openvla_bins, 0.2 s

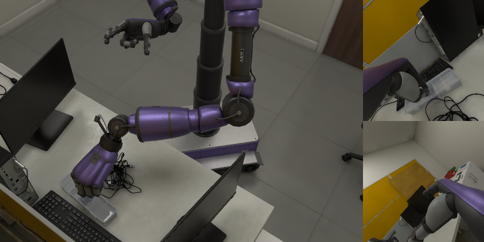R -262 -369 1851, -26 75 -61, -95 -32 1, 168, tips 26 -19 216, 41 182 219, 11 184 219, -17 71 115, -37 68 105. L -393 292 1621, -13 72 68, 62 -48 62, 0, tips 26 -70 217, 29 -92 220, 11 -77 120, -17 -71 107, -38 -70 96. Camera 2286, 2 -63 -78

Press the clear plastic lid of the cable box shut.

128 128 128 128 128 128 255 128 128 128 128 128 128 128 128 128 128 128 128 128 128 128 128 131 132 128 128 128 0 129 113 122 131 143 121 128 127 125 128 127 126 128 127 127
